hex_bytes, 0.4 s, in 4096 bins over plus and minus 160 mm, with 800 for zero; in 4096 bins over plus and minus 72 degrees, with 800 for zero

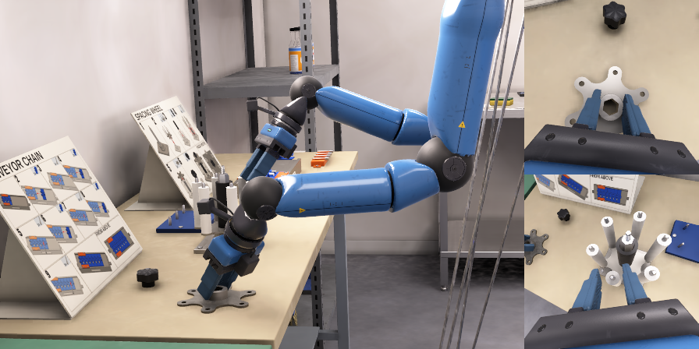R -43 361 1815, -59 78 -22, -35 0 94, 36. L -113 494 1473, -44 81 39, 67 0 74, 36. Base. Camera 517, -1 19 98, 100 5 0

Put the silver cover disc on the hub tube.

6B88D24838008008009DA800800800800800800B79800800800
